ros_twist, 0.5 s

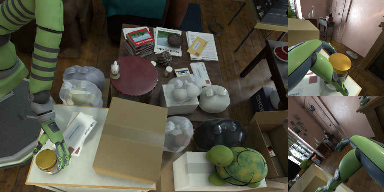R 640 -65 482, 38 87 -33, 92 -39 4, 118, tips 15 -28 141, 23 110 144, 6 110 144. L 619 109 304, 33 -61 -72, -93 -34 -14, 113, tips 15 24 142, 23 -105 144, 6 -105 144. Camera 931 190 1157, -28 41 -87, 68 72 12

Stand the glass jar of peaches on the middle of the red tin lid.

right_twist: {linear: {x: 0.000, y: 0.000, z: 0.000}, angular: {x: 0.00, y: 0.00, z: 0.00}}
right_gripper: {position: 0.118}
right_thumb: {thumb_x: 0.000, thumb_y: 0.000, thumb_z: 0.000}
right_index: {index_x: 0.000, index_y: 0.000, index_z: 0.000}
right_middle: {middle_x: 0.000, middle_y: 0.000, middle_z: 0.000}
left_twist: {linear: {x: 0.006, y: -0.010, z: -0.010}, angular: {x: 0.00, y: 0.00, z: 0.00}}
left_gripper: {position: 0.110}
left_thumb: {thumb_x: 0.000, thumb_y: -0.001, thumb_z: -0.001}
left_index: {index_x: 0.000, index_y: -0.001, index_z: -0.001}
left_middle: {middle_x: 0.000, middle_y: 0.001, middle_z: 0.000}
